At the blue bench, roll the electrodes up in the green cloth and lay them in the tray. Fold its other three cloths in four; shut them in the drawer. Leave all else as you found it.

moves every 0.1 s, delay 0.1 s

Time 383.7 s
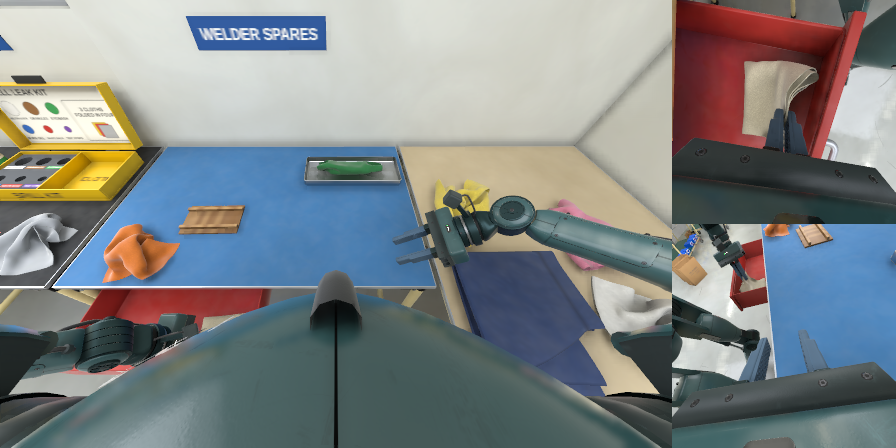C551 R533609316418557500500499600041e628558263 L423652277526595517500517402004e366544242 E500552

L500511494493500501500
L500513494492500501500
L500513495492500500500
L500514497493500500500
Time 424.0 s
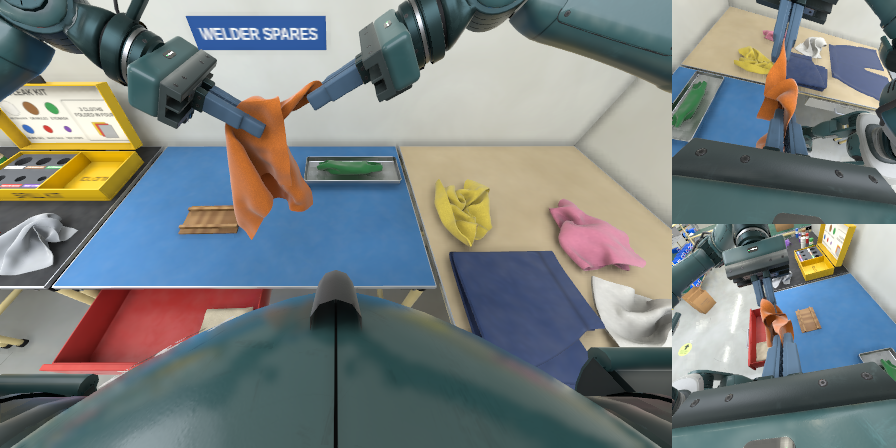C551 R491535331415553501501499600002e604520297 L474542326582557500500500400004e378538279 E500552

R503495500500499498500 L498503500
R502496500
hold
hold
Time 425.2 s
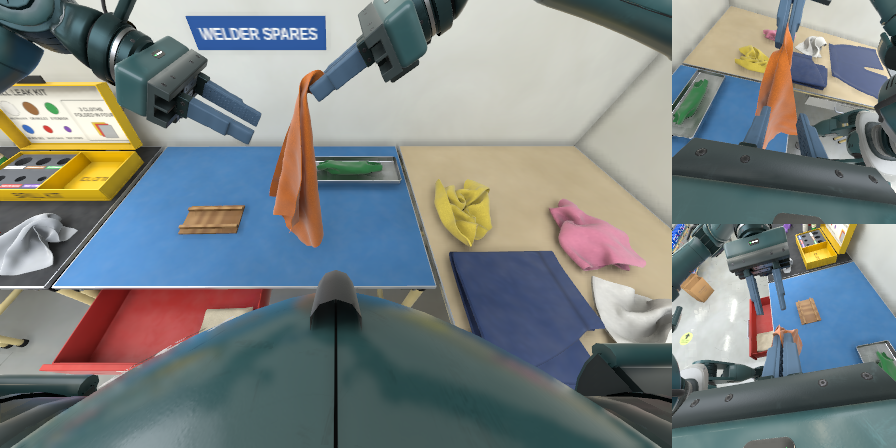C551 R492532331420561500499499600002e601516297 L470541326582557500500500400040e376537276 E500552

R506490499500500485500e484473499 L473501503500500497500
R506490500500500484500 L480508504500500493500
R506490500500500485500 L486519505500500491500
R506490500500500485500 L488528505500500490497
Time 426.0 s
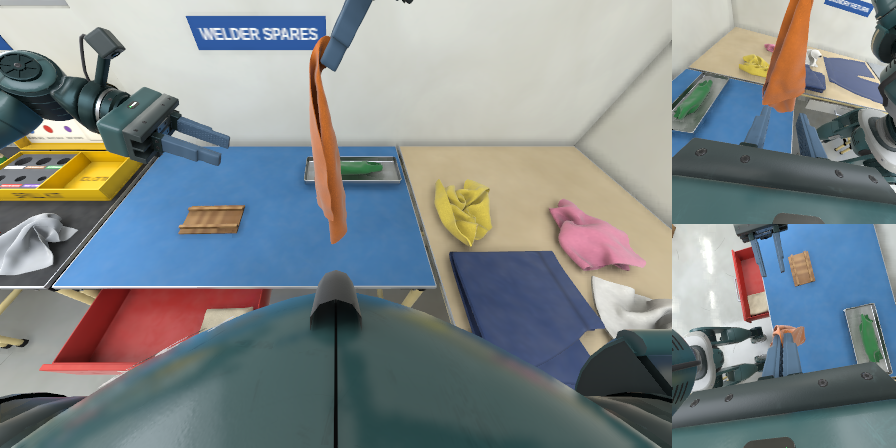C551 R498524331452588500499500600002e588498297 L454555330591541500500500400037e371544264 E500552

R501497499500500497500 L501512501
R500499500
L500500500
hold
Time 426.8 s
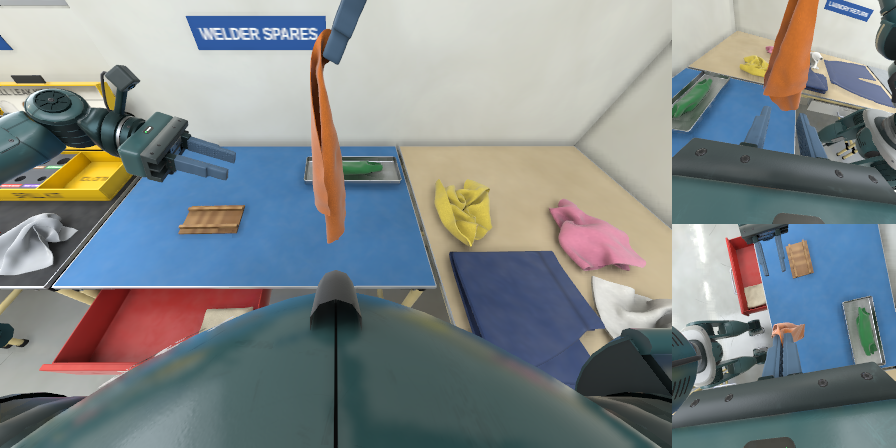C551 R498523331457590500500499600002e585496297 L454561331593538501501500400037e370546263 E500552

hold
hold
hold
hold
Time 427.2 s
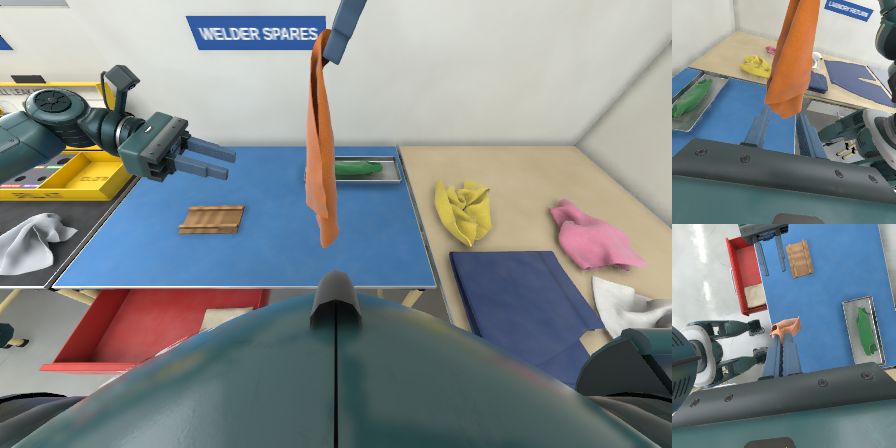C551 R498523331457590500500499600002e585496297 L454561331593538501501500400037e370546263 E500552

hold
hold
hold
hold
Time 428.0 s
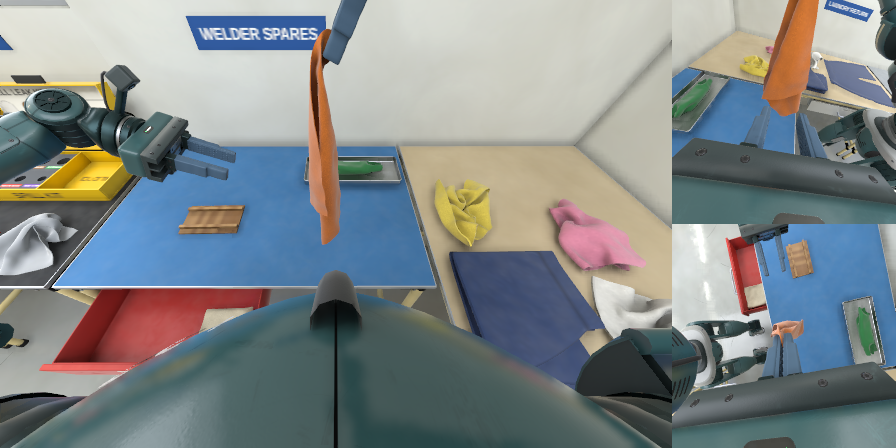C551 R498523331457590500500499600002e585496297 L454561331593538501501500400037e370546263 E500552

hold
hold
hold
hold
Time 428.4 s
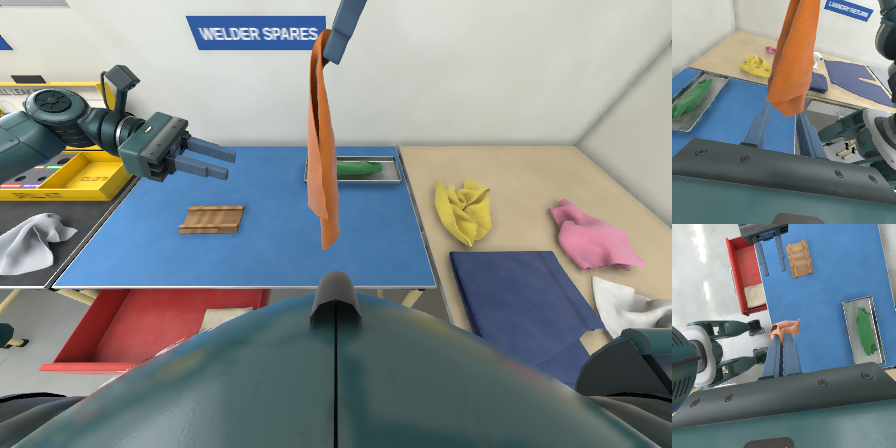C551 R498523331457590500500499600002e585496297 L454561331593538501501500400037e370546263 E500552

hold
hold
hold
hold
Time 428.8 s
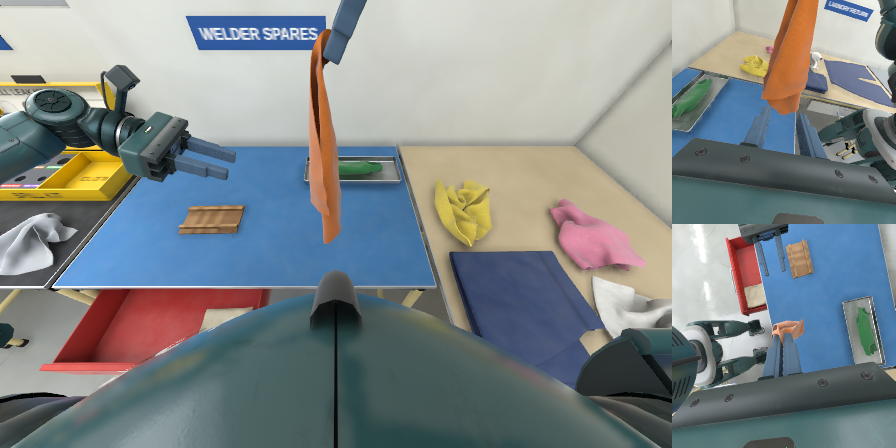C551 R498523331457590500500499600002e585496297 L454561331593538501501500400037e370546263 E500552

hold
hold
hold
hold
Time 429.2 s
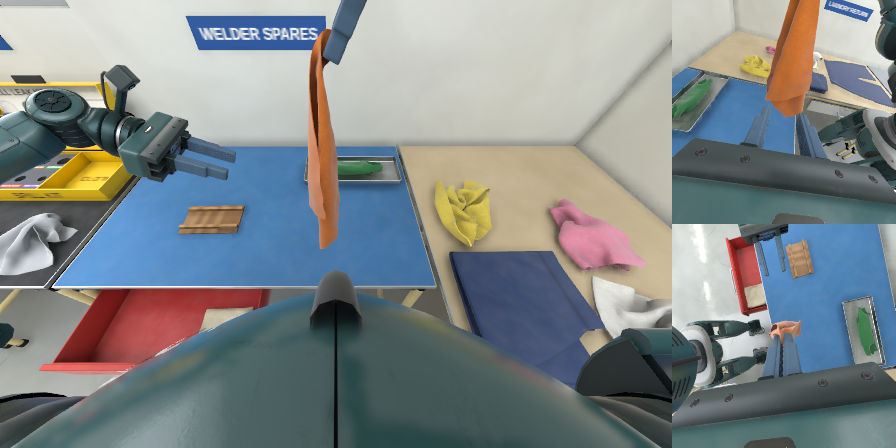C551 R498523331457590500500499600002e585496297 L454561331593538501501500400037e370546263 E500552

hold
hold
hold
hold
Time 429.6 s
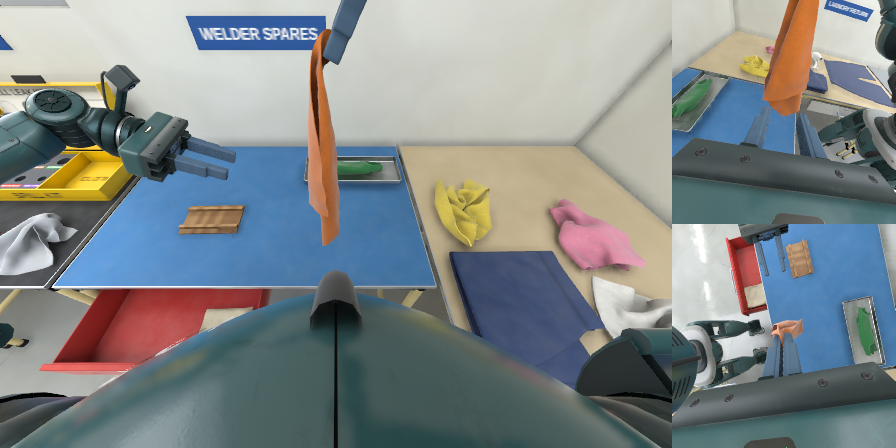C551 R498523331457590500500499600002e585496297 L454561331593538501501500400037e370546263 E500552

hold
hold
hold
hold
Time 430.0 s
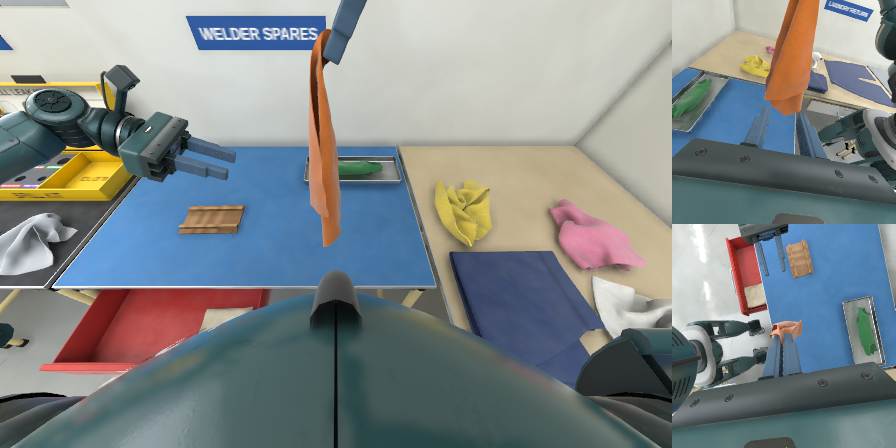C551 R498523331457590500500499600002e585496297 L454561331593538501501500400037e370546263 E500552

hold
hold
hold
hold
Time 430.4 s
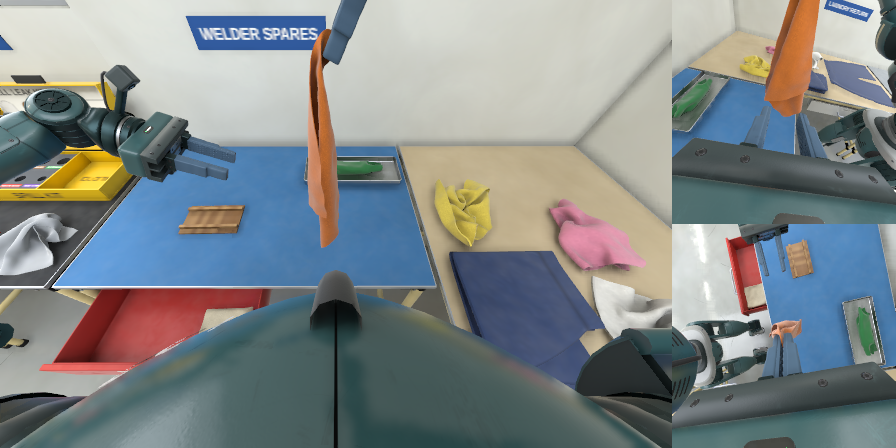C551 R498523331457590500500499600002e585496297 L454561331593538501501500400037e370546263 E500552

hold
hold
hold
hold
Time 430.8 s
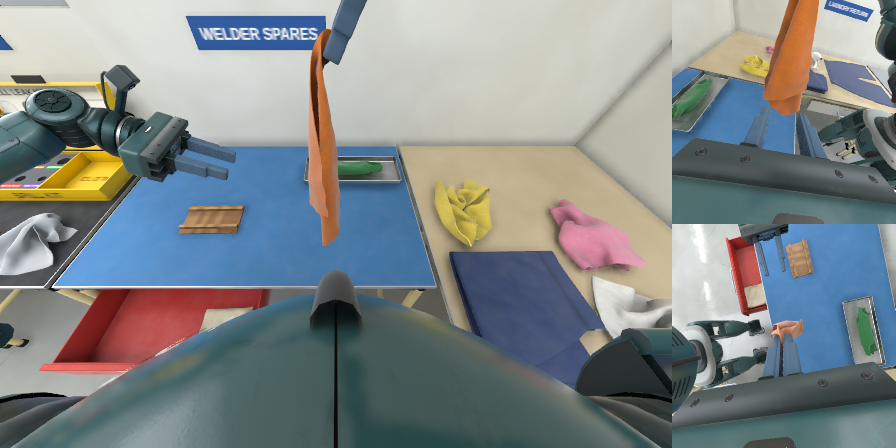C551 R498523331457590500500499600002e585496297 L454561331593538501501500400037e370546263 E500552

hold
hold
hold
hold
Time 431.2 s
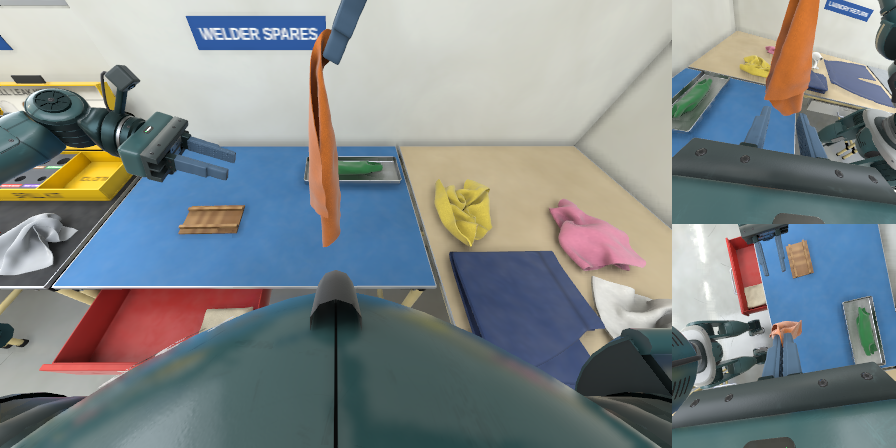C551 R498523331457590500500499600002e585496297 L454561331593538501501500400037e370546263 E500552

hold
hold
hold
hold
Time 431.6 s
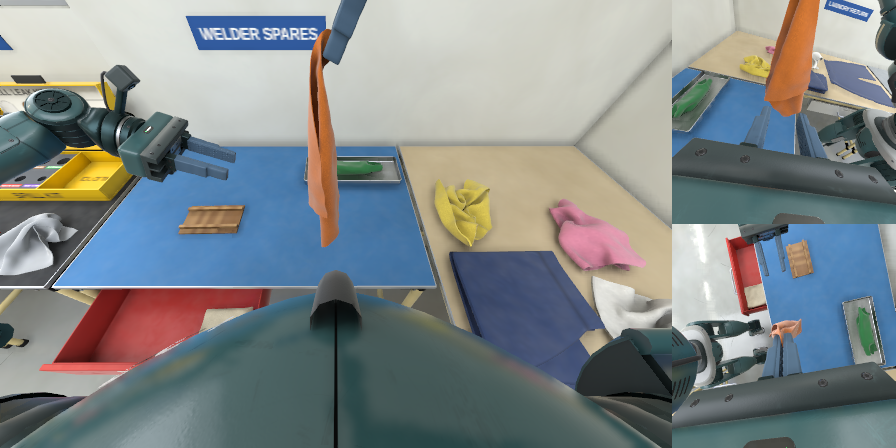C551 R498523331457590500500499600002e585496297 L454561331593538501501500400037e370546263 E500552

hold
hold
hold
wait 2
R501500500499502498500 L500501500
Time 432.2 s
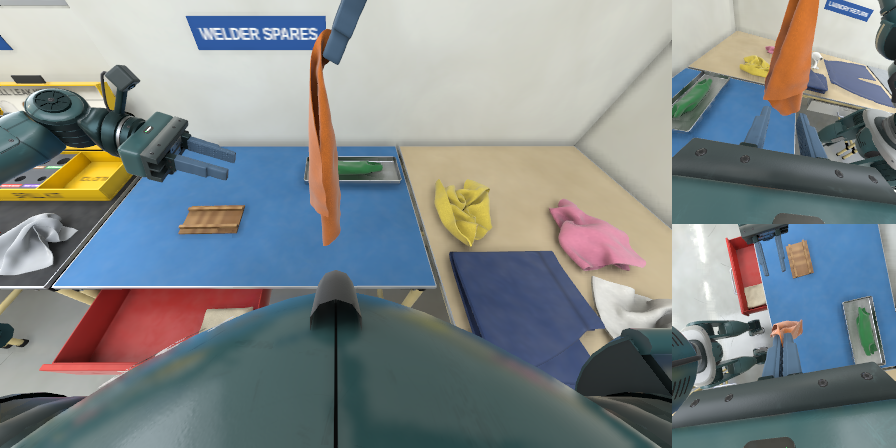C551 R498523331457590500500499600002e585496297 L454561331593538501501500400037e370546263 E500552

R501500500499504496500 L501502500
R500500500498507494500 L502504500500500499500
R501500500498509492500e489487496 L502504499
R501500500498510492500 L502504499
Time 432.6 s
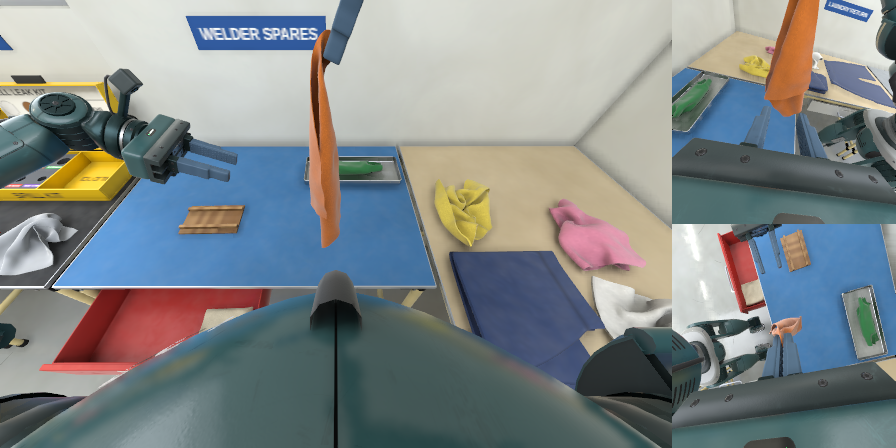C551 R498523331463593501507501600002e583494297 L455563331593537501501500400037e370546263 E500552

R501500500498511492500 L502505500500500499497
R502500500497511491500 L502506500500500499497
R502500501497510491500 L502505500
R501500500497510491500 L502504499
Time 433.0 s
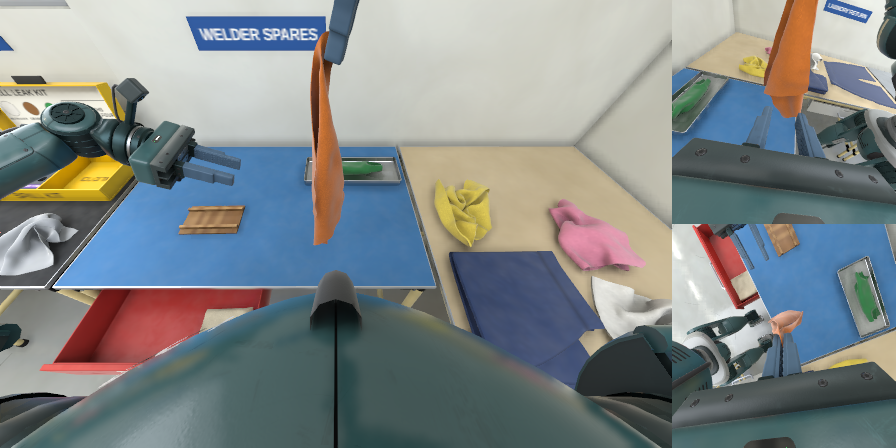C551 R499523331476597503523503597002e578489295 L455565330593536501501500400034e371547263 E500552

R502500500498511492500 L502505499500501499500
R502500500498511492500 L502505500
R502500500498510491500e484492496 L502505500
R502500499497510491500 L502505500
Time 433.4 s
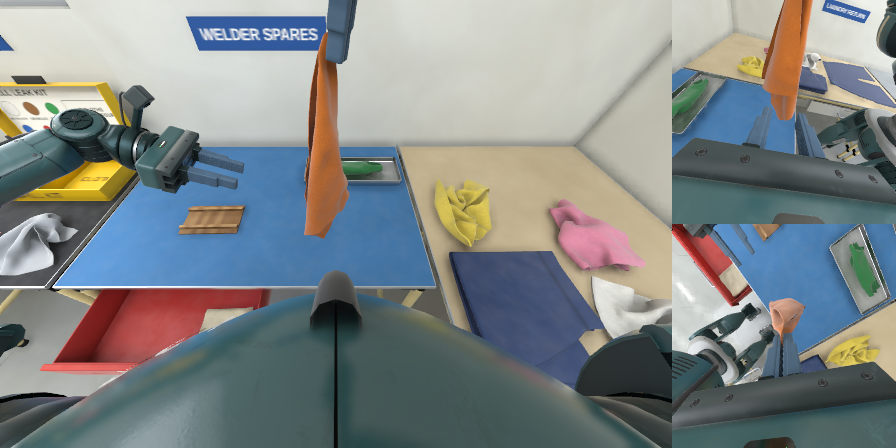C551 R500523331489599503538502592002e571486294 L456567330594535500500500400034e371548263 E500552

R502500499497510492500 L502505499500499499500
R502500499497511493500 L502504499
R501500499496511494500 L502504499500500499500
R501500499495511495500 L502505499
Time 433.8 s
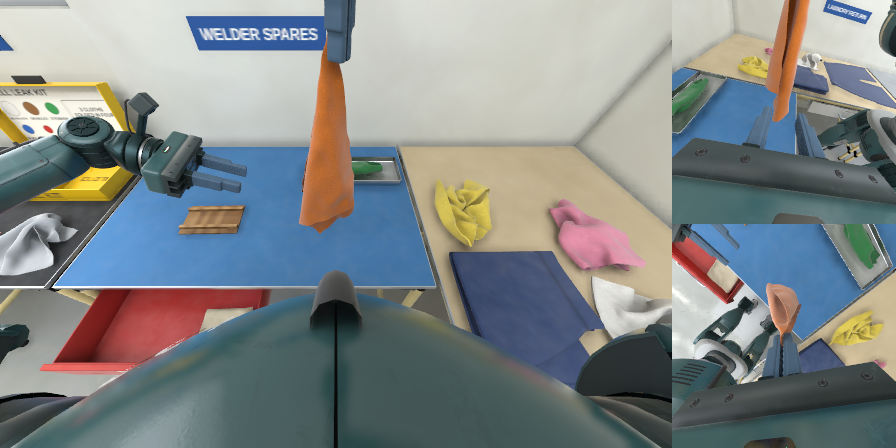C551 R501523331501600498554501584002e563484294 L457569330594534501501500400034e371549263 E500552

R501501500495512495500 L502505500
R501501500495512495500e487499500 L502504500500500499500
R501500500495512495500 L502504500
R501500500495512496500 L503505500
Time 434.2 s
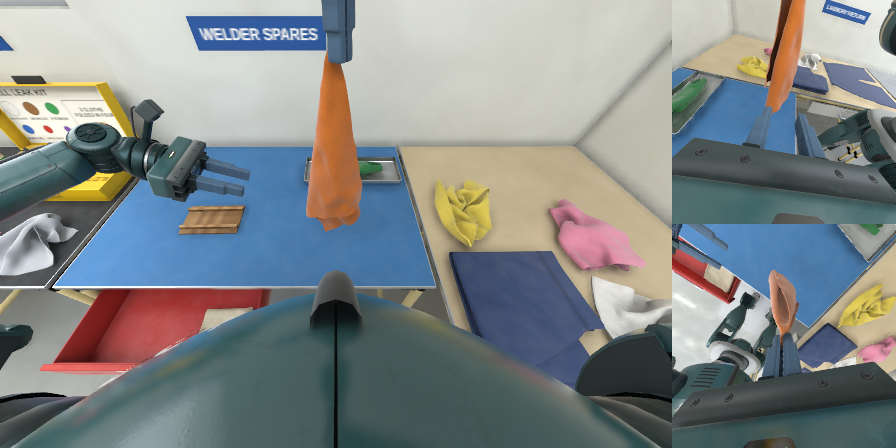C551 R501523331507599491566502575002e559484294 L458571330594533501501500400034e371550263 E500552

R501500500494511496500 L503505500500500500497
R501500500494511495500 L503505499500500499500
R501500500495512495500 L502505499
R500500500495512495500 L501504499
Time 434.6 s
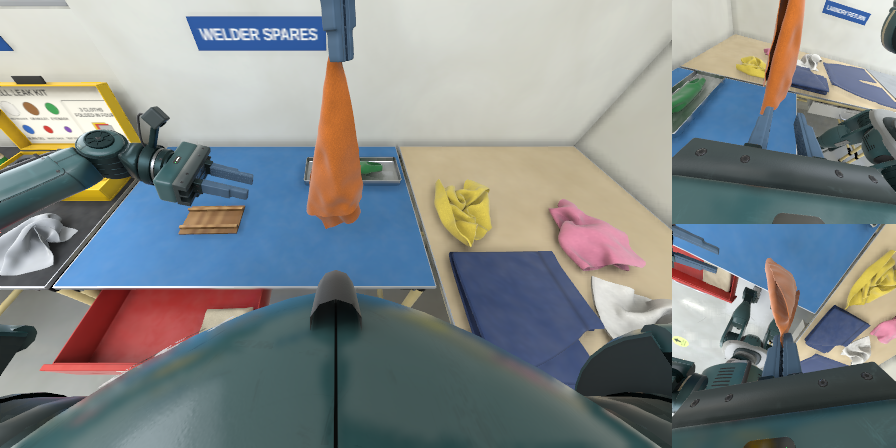C551 R502523331512597480580502560002e553486296 L459573330595532501501500400031e372551264 E500552

R501500501495512496500e487502500 L502504500
R500501501495510496500e485497495 L502505500500500499500e500499501
R500500500496509496500e484493491 L502504500
R500500500497507497500e485493491 L501502500
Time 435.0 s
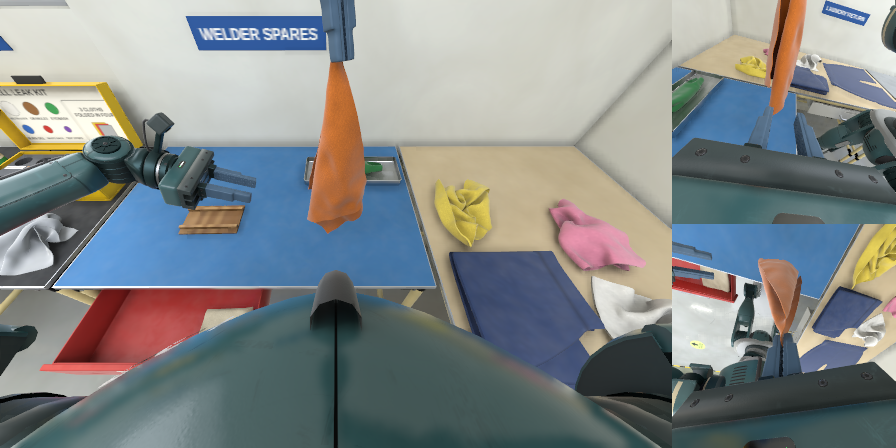C551 R502523331514595472588501548002e548486295 L460575329595531500501500400031e372551264 E500552

R500500500499505498500e489495492
L500501500
hold
L500500500
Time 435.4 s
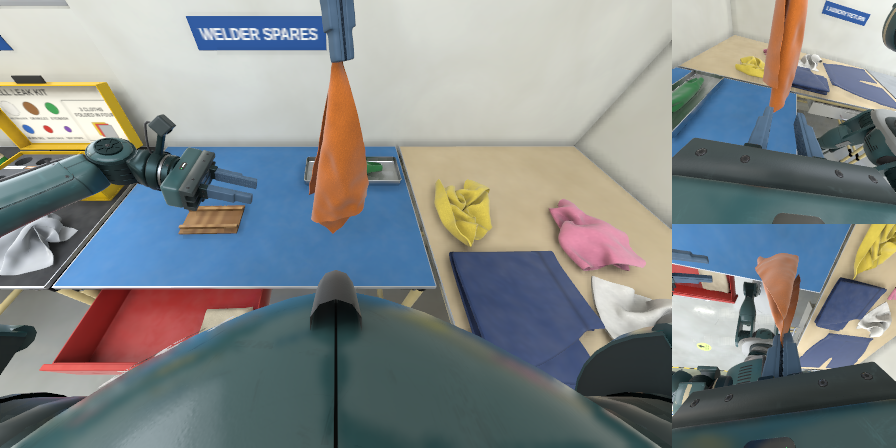C551 R502523331514594470590500543002e544484292 L460575330595531501501500400031e372551264 E500552

hold
hold
hold
hold
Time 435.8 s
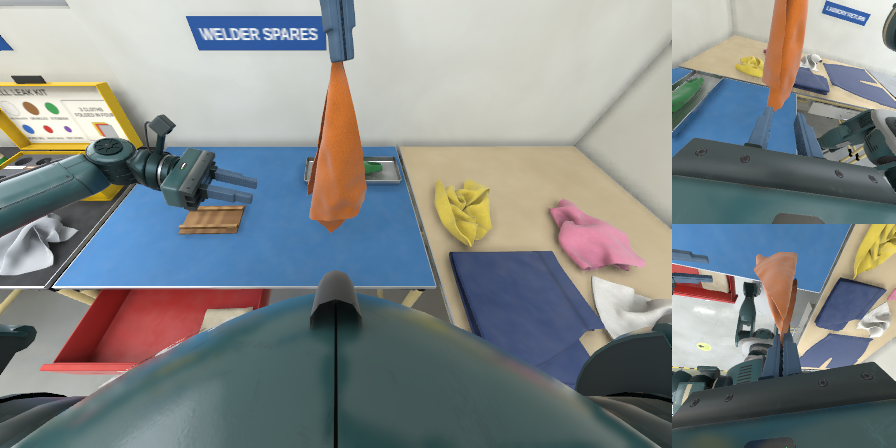C551 R502523331514594470590500543002e544484292 L460575330595531501501500400031e372551264 E500552

hold
hold
hold
hold
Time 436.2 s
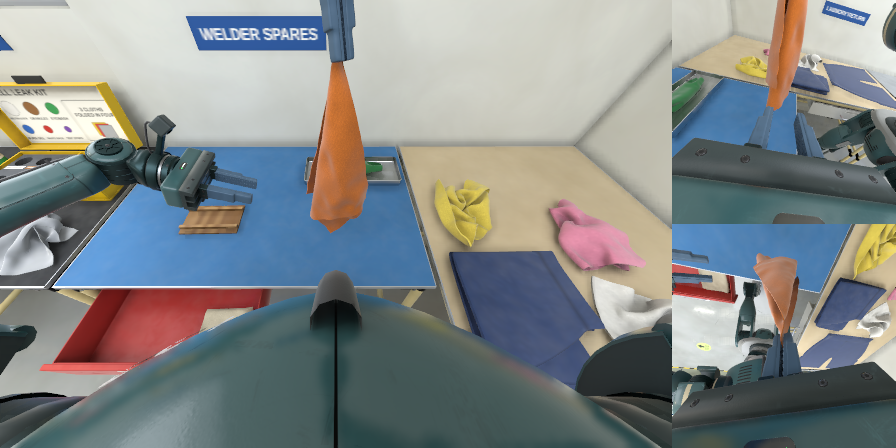C551 R502523331514594470590500543002e544484292 L460575330595531501501500400031e372551264 E500552

hold
hold
hold
hold
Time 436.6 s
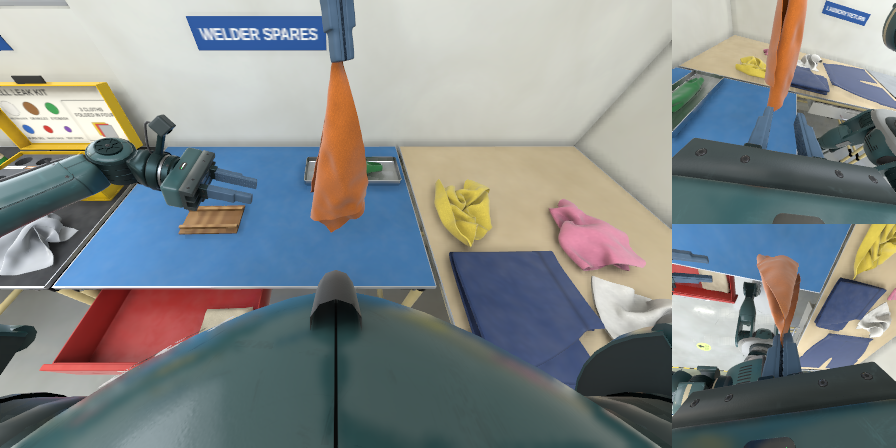C551 R502523331514594470590500543002e544484292 L460575330595531501501500400031e372551264 E500552

hold
hold
hold
hold
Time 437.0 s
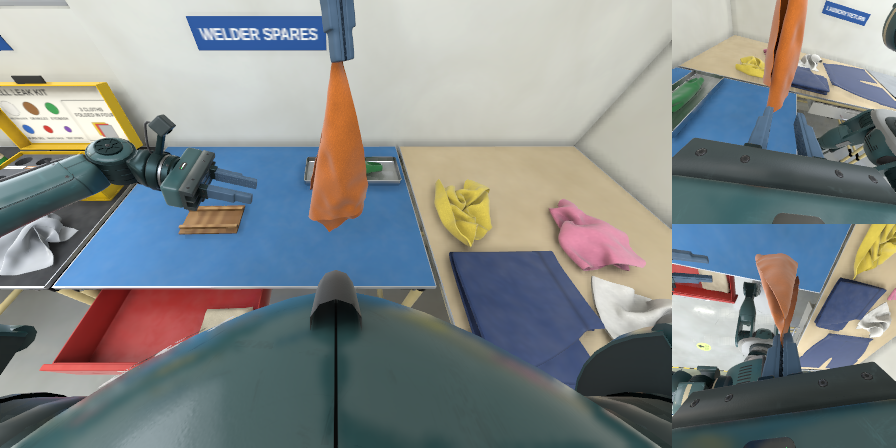C551 R502523331514594470590500543002e544484292 L460575330595531501501500400031e372551264 E500552

hold
hold
hold
hold
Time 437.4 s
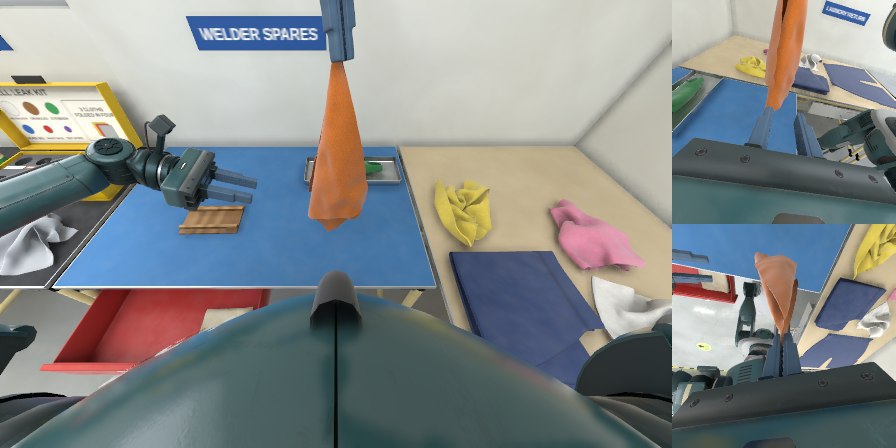C551 R502523331514594470590500543002e544484292 L460575330595531501501500400031e372551264 E500552

hold
hold
hold
hold
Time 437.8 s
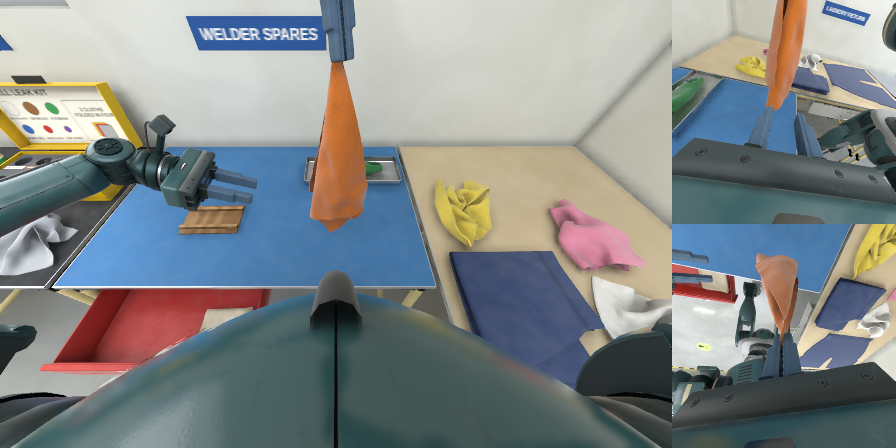C551 R502523331514594470590500543002e544484292 L460575330595531501501500400031e372551264 E500552

hold
hold
hold
hold
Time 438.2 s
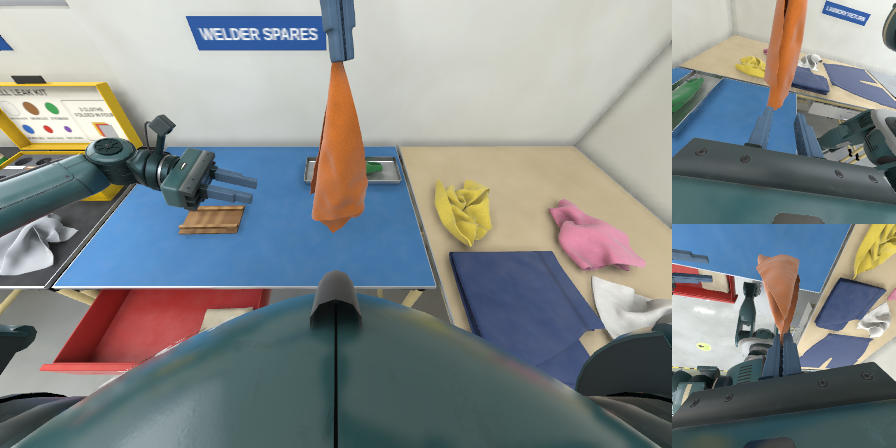C551 R502523331514594470590500543002e544484292 L460575330595531501501500400031e372551264 E500552

hold
hold
hold
hold
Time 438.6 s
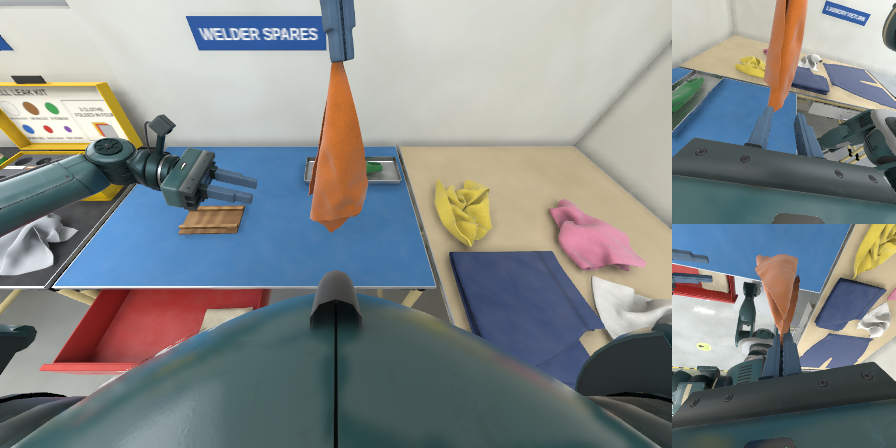C551 R502523331514594470590500543002e544484292 L460575330595531501501500400031e372551264 E500552

hold
hold
hold
hold
L506501501
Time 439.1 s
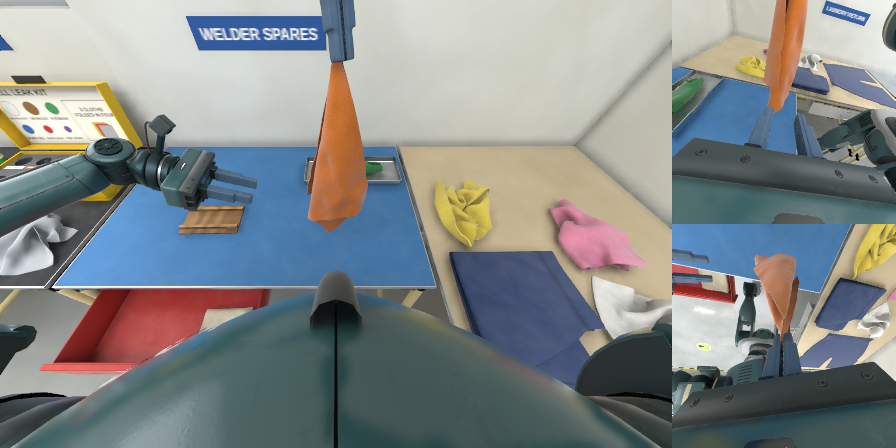C551 R502523331514594470590500543002e544484292 L460575330595531501501500400031e372551264 E500552

L513502503500499500500
L521502505500497500500
L526503506500497500500
L529503506500497500500
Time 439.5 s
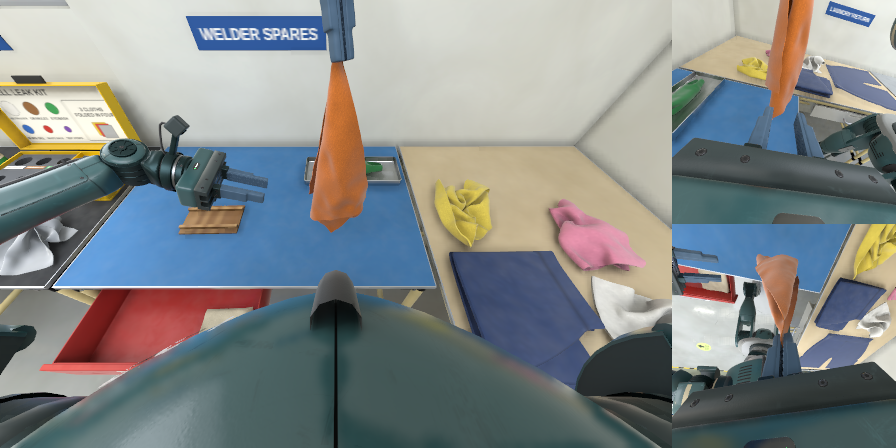C551 R502523331514594470590500543002e544484292 L467576331595531503503500400031e373553266 E500552

L529503506500497500500
L526503506500497500500e508503514
L522503505500497500500e507502512
L516502504500497500500e506500510
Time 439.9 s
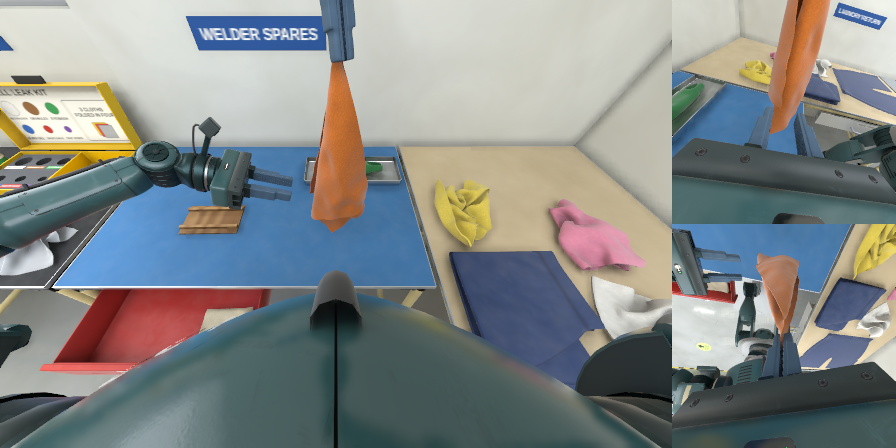C551 R502523331514594470590500543002e544484292 L478577334595531507507500400031e377555273 E500552

L511501503
L506500501
hold
L500500500
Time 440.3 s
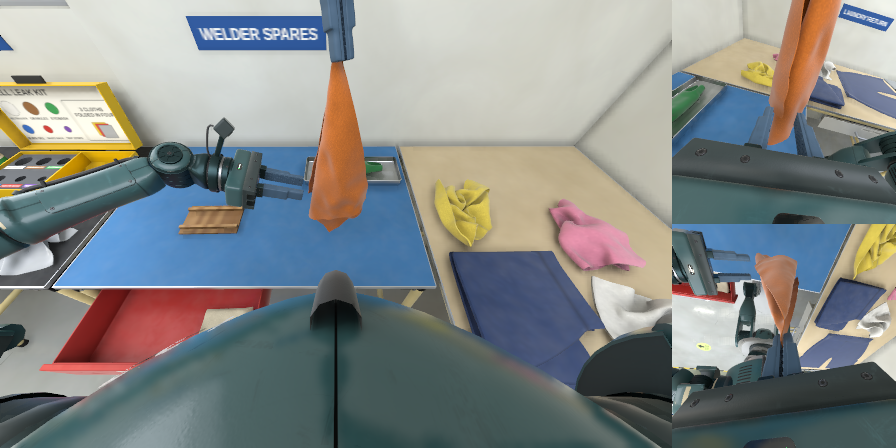C551 R502523331514594470590500543002e544484292 L483578335595531509509500400031e379556276 E500552

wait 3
L503501500
L507503500
L511504501
L512504502
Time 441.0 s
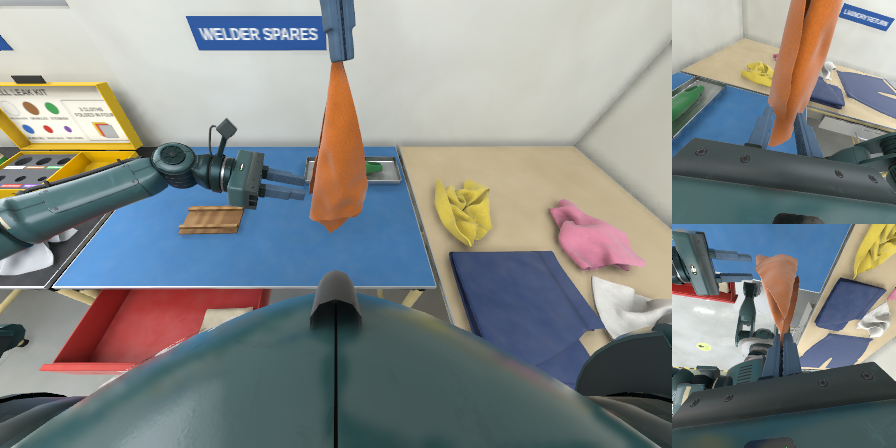C551 R502523331514594470590500543002e544484292 L484578335595531509509500400031e379556277 E500552

L510503503
L507502504
L505502506
L502501509
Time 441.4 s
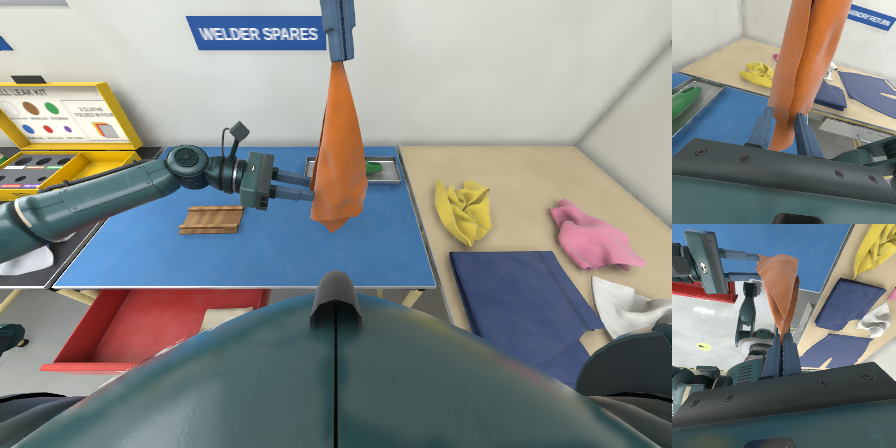C551 R502523331514594470590500543002e544484292 L489580336595531509509500400031e382558281 E500552

L501501511
L501500512
L501500511
L500500509
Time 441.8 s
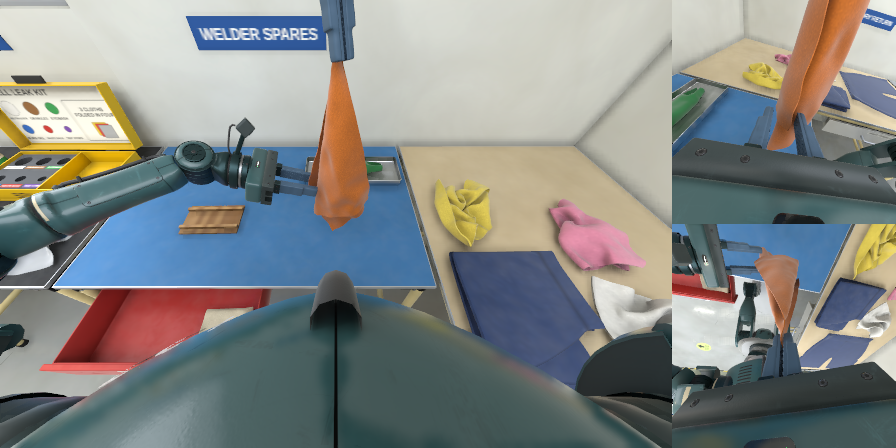C551 R502523331514594470590500543002e544484292 L489580340595531509509500400031e384559283 E500552

L500501507
L500500505
hold
hold
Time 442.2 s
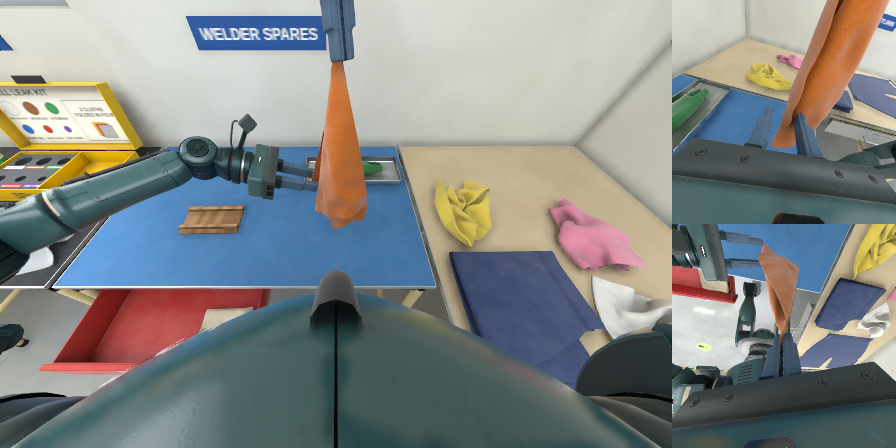C551 R502523331514594470590500543002e544484292 L489580344595531509509500400031e386559284 E500552

hold
hold
hold
hold
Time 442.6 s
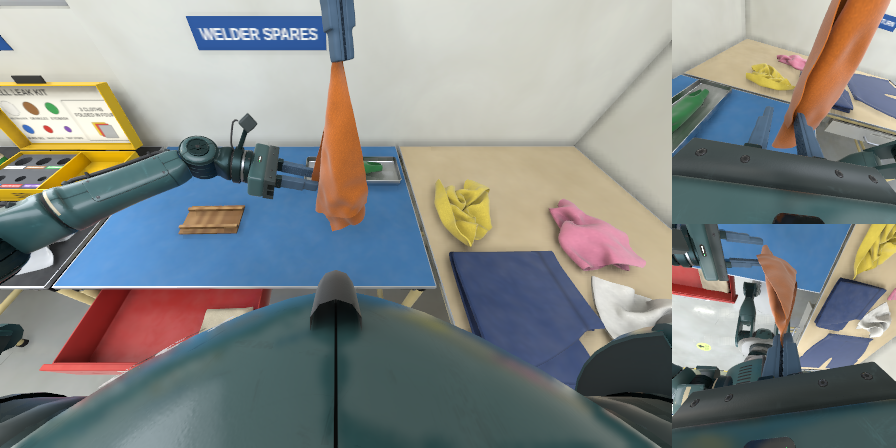C551 R502523331514594470590500543002e544484292 L489580344595531509509500400031e386559284 E500552

hold
hold
hold
hold
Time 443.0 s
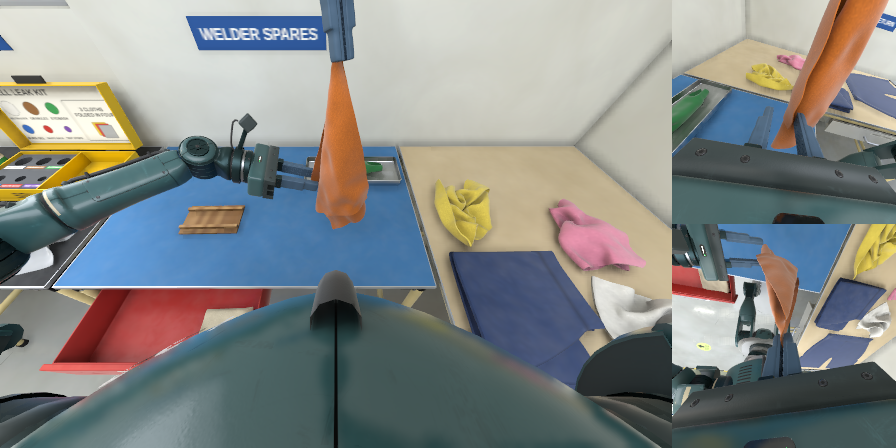C551 R502523331514594470590500543002e544484292 L489580344595531509509500400031e386559284 E500552

hold
hold
hold
hold
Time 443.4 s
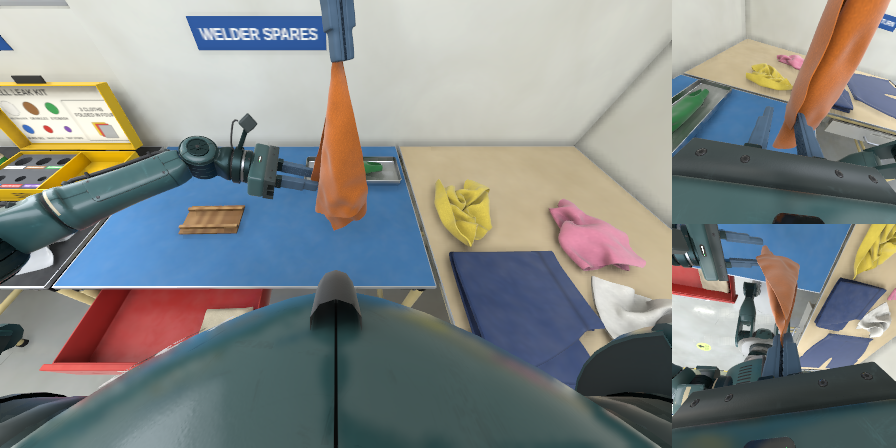C551 R502523331514594470590500543002e544484292 L489580344595531509509500400031e386559284 E500552

L499500503500498500500
L498500506500496500500
L498500508500494500500
L499500510500493500500
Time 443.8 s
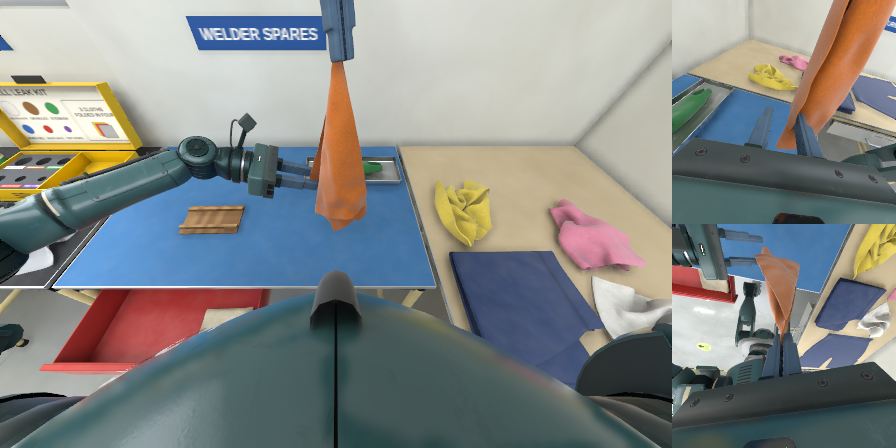C551 R502523331514594470590500543002e544484292 L489580345594531512513500401031e385559284 E500552

L501500512500493500500e500495502
L504501511500494500500e502494505
L505501509500496500500e503497505
L505502506
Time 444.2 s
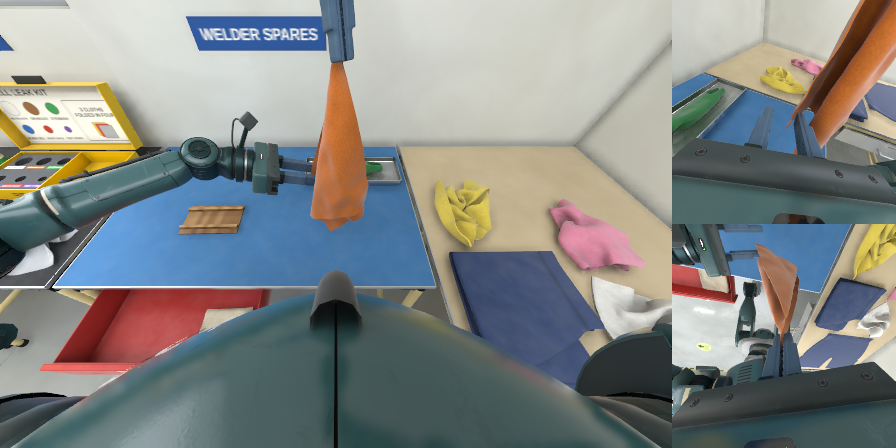C551 R502523331514594470590500543002e544484292 L490581350593531521522500402031e386557286 E500552

L505502504
L504502503
hold
hold
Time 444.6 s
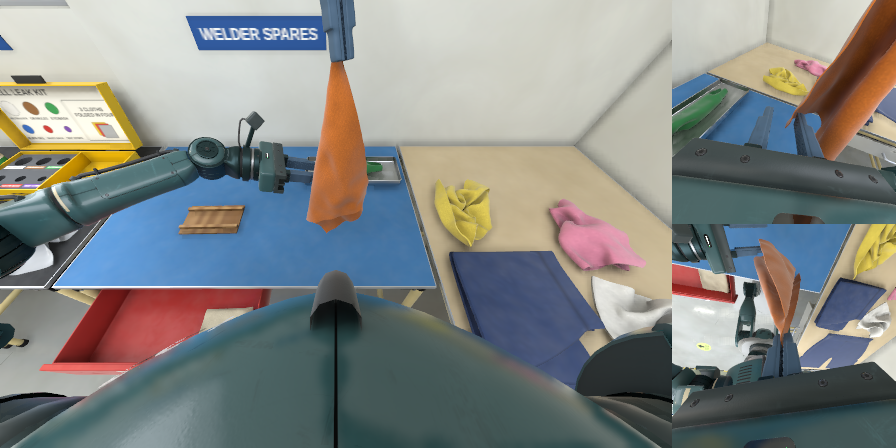C551 R502523331514594470590500543002e544484292 L491581351592531522523500403031e387558287 E500552

hold
hold
hold
hold
